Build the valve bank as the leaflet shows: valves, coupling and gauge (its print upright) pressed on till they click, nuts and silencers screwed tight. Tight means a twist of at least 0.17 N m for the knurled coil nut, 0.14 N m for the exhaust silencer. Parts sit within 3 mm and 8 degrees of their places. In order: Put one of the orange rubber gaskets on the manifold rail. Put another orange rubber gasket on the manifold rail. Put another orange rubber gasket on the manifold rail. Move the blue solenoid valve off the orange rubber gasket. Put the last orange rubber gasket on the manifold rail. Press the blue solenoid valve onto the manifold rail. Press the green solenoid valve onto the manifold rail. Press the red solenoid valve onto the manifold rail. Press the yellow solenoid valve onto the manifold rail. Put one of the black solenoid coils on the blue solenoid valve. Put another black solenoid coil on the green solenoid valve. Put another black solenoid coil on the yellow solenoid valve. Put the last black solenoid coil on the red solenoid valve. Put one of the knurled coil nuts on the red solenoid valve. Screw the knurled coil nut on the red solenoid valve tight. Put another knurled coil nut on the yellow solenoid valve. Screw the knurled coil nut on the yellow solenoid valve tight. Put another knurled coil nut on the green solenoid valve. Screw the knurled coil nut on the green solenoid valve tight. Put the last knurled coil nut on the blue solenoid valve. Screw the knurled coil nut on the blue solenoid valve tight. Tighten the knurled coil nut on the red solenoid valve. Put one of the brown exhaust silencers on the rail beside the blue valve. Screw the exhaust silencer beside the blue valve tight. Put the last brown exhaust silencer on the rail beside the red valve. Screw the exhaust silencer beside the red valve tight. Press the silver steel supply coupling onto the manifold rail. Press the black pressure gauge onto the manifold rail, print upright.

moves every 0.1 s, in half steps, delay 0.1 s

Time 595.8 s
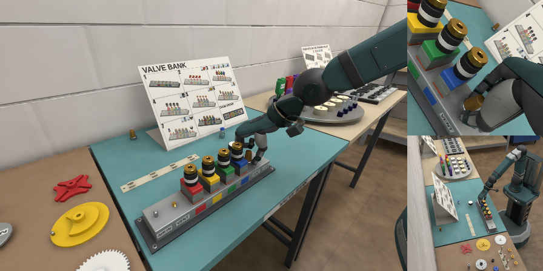C528 R526574357500600500416500554011t514528624i515563625m507544563e615476304

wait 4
Rt501509498i501491498m500500501
Rt500498500i500502500m500500502
Rt499495500i501505500m500500503
Rt495497500i505503500
Rt489501500i510499500m500500502
Rt486506500i513494500m500500502
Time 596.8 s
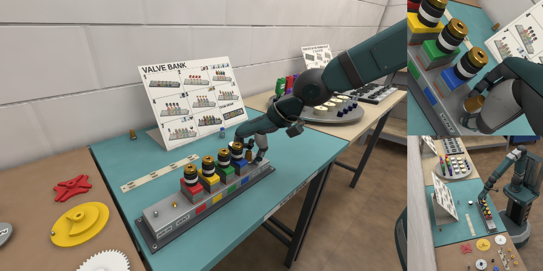C528 R526574357500600500416500554016t511524624i519566625m507545566e615476304

Rt488507500i511493500
Rt497508500i504492499m500500502
Rt505511500i497490498
Rt510513498i493488496
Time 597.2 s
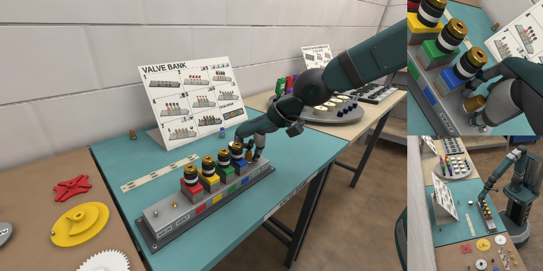C528 R526574357500600500416500555002t500534624i529556625m507544568e615476304

Rt511507499i494491497
Rt511506499
Ri495492497m500500501
Rt512507499i494492497
Rt514507498i494492496
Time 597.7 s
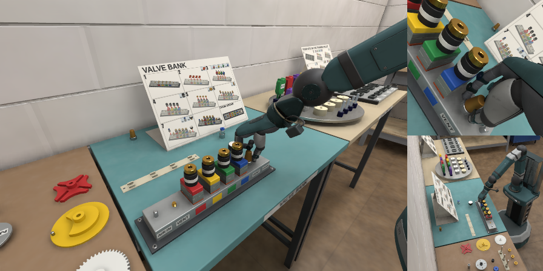C528 R526574357500600500416500554001t501534624i526556625m507544569e615476304

Rt515508498i493492496
Rt516509498i494491496
Rt516509497i495491496
Rt517510497
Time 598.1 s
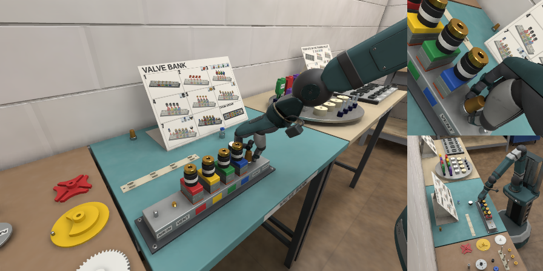C528 R525574357500600500416500554005t502532623i519559625m507544569e615476304

Rt514496501i497503500
Rt514494502i498506501
Rt510495501i499507501
Rt500497500i501504500
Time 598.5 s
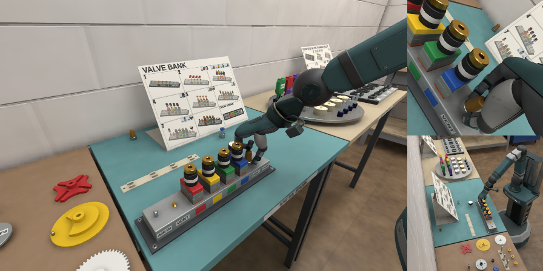C528 R525574357500600500416500554014t514526624i515564626m507545569e615476304

Rt491499500i508501500
Rt485504500i513496500
Rt486508500i514493500
Rt492509500i507492499
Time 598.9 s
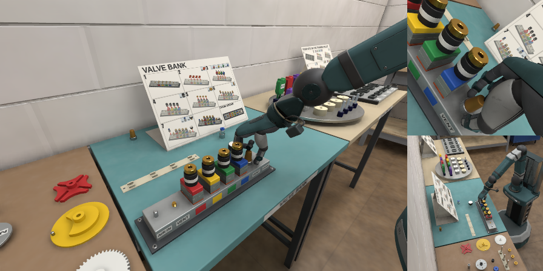C528 R526574357500600500416500554015t506525624i523566626m507545569e615476304

Rt501510499i499490498
Rt509512499i494488497
Rt510512498i493488496
Rt511506500i495492497
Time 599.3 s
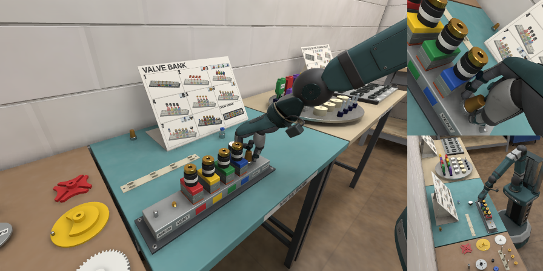C528 R526574357500600500416500554000t501535624i528556625m507544569e615476304

Ri495492497
Rt512506499
Ri495492496
Rt513507498i494492496
Rt515507498
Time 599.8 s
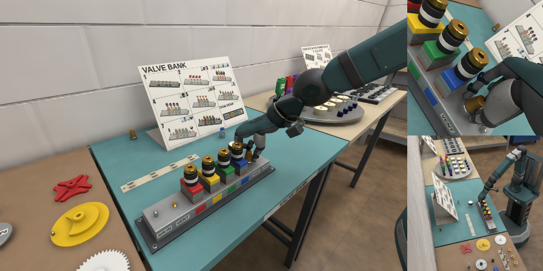C528 R525574357500600500416500554002t501534623i524558625m507544569e615476304

Ri495492496
Rt516508498i496491496
hold
Rt512505500i499494498
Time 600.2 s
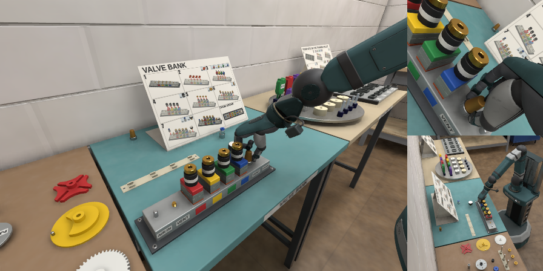C528 R525574357500600500416500554004t502533622i519559625m507544569e615476304

Rt510497501i500502499
Rt509491502i500507500
Ri500507501
Rt505495501i499505501
Rt504498500i498502500
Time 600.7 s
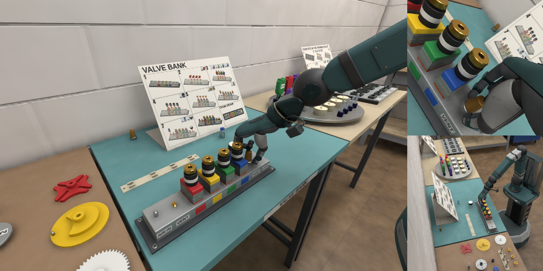C528 R525574357500600500416500554014t510526624i519565625m507545569e615476304

Ri497501500
Rt499500500i501500500
Rt500501500i499501500m500499502
Rt502501500i498501500m499499505
Rm499499504
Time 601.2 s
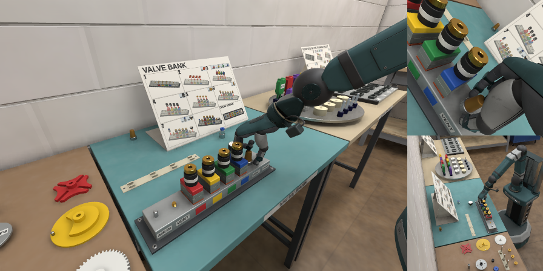C528 R526574357500600500416500554017t512524624i517568625m507544570e615476304

R500498500
R500490500m500501504e498488500
R500474500e498470500
R500458500m500501502e500456500
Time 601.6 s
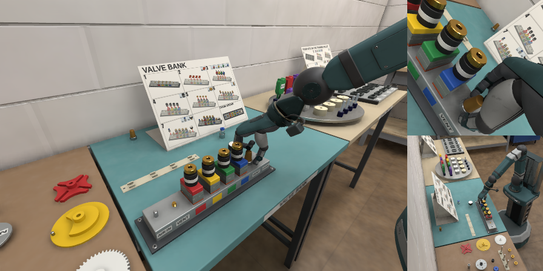C528 R526572357500600500416500554017t515524624i515569625m506543575e616473304

R500446500m500500499e504454497
R500444500e505456497
R500450500e504456497
R500456500e500456500
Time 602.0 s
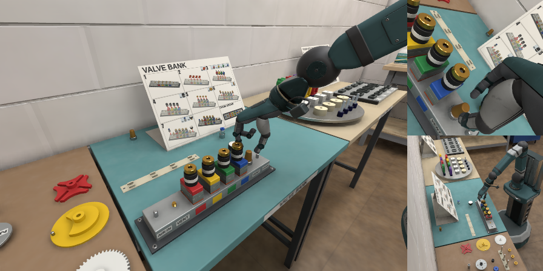C528 R526563357500600500416500554017t515524624i515569625m506544574e616466303

R500458500e498456500
R500458500e498456500
R500458500e498456500
R500458500e498456500
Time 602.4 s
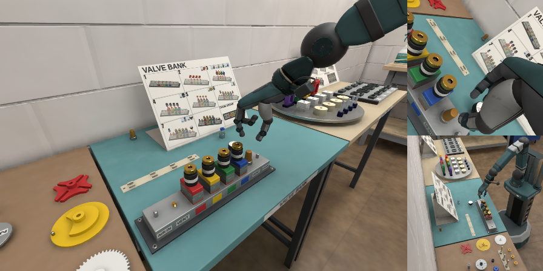C528 R526554357500600500416500554017t515524624i515569625m506544574e616457303

R500464500e496456503
R500476500e495466503
hold
hold
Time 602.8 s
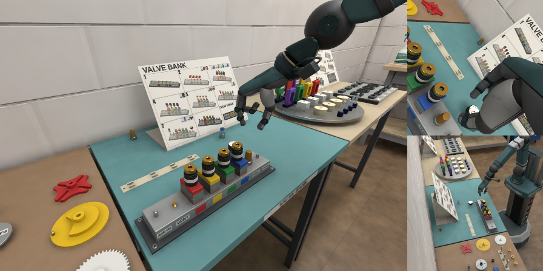C528 R526546357500600500416500554017t515524624i515569625m506544574e616448304

R500500500
hold
hold
R500486500t500498500i500502500
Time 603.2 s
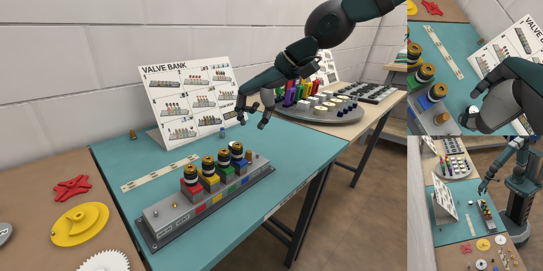C528 R526546357500600500416500554017t515524624i515569625m506544574e615448304

R500474500
R500468500
R500472500
R500482500
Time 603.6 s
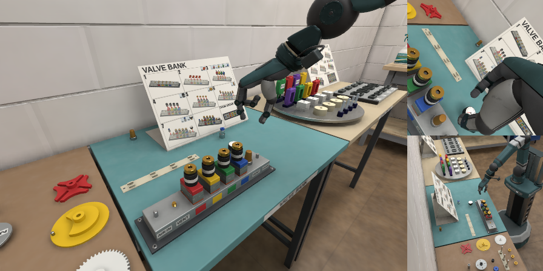C528 R526542357500600500416500554019t514523624i515570625m506544574e617448302

hold
hold
hold
B500500502
B500500509
